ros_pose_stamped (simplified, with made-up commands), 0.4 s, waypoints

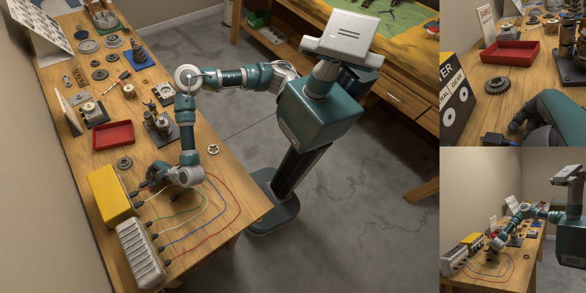R 637 -85 16, 70 -1 -71, -1 -100 0, 16, tips 15 25 124, 15 68 126, 6 43 74, -10 40 66, -21 39 60. Base. Camera 551 349 849, -24 -48 -85, -91 40 3
pose: {position: {x: 0.6375, y: -0.0850, z: 0.0164}, orientation: {x: 0.925, y: -0.004, z: 0.380, w: 0.001}}
gripper: {position: 0.0158}
thumb: {thumb_x: 0.0148, thumb_y: 0.0250, thumb_z: 0.1244}
index: {index_x: 0.0153, index_y: 0.0681, index_z: 0.1257}
middle: {middle_x: 0.0064, middle_y: 0.0434, middle_z: 0.0744}
ring: {ring_x: -0.0097, ring_y: 0.0404, ring_z: 0.0658}
little: {little_x: -0.0213, little_y: 0.0391, little_z: 0.0597}
base: {forward: 0.0000, left: 0.0000, turn_left: 0.000}

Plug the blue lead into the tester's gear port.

pose: {position: {x: 0.6508, y: -0.0822, z: 0.0219}, orientation: {x: 0.932, y: -0.027, z: 0.362, w: 0.010}}
gripper: {position: 0.0150}
thumb: {thumb_x: 0.0151, thumb_y: 0.0252, thumb_z: 0.1245}
index: {index_x: 0.0154, index_y: 0.0675, index_z: 0.1260}
middle: {middle_x: 0.0063, middle_y: 0.0435, middle_z: 0.0742}
ring: {ring_x: -0.0097, ring_y: 0.0399, ring_z: 0.0649}
little: {little_x: -0.0210, little_y: 0.0384, little_z: 0.0589}
base: {forward: -0.0001, left: 0.0001, turn_left: 0.000}
